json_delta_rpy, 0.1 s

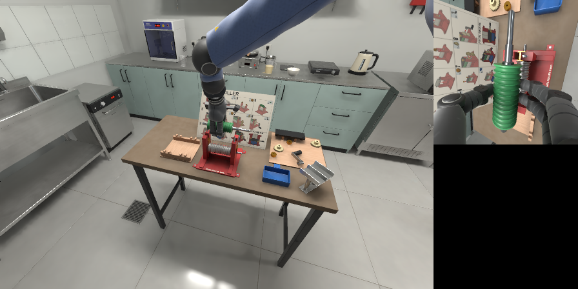R 806 5 216, 41 -10 -91, -88 23 -42, 41, tips 0 -32 176, 15 32 178, -15 32 177. Base. Head 2 39. Camera 143 0 649, 77 3 -63, 4 -100 0

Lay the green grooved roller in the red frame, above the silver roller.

{"arm": {"position": {"x": 0.1, "y": 0.0, "z": -5.5}, "rotation": {"roll": 0.3, "pitch": 0.0, "yaw": 0.0}, "grip": 0.17}}
